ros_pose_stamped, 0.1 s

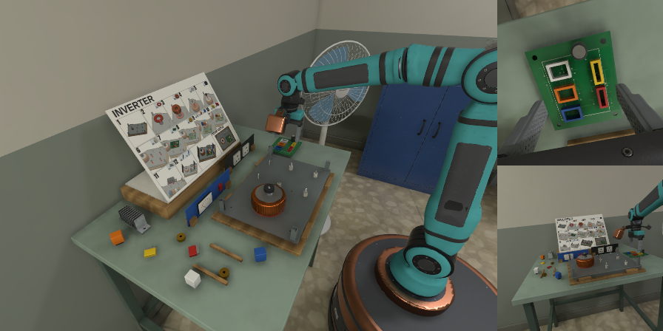R 668 90 879, 0 0 -100, -94 -34 0, 83. Base. Camera 77 818 1385, 62 -53 -58, -66 -75 -1
pose: {position: {x: 0.6681, y: 0.0904, z: 0.8794}, orientation: {x: 0.818, y: -0.575, z: 0.000, w: 0.000}}
gripper: {position: 0.0825}
base: {forward: 0.0000, left: 0.0000, turn_left: 0.000}

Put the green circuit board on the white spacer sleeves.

pose: {position: {x: 0.6684, y: 0.0907, z: 0.8677}, orientation: {x: 0.818, y: -0.576, z: 0.000, w: 0.001}}
base: {forward: 0.0000, left: 0.0002, turn_left: 0.000}
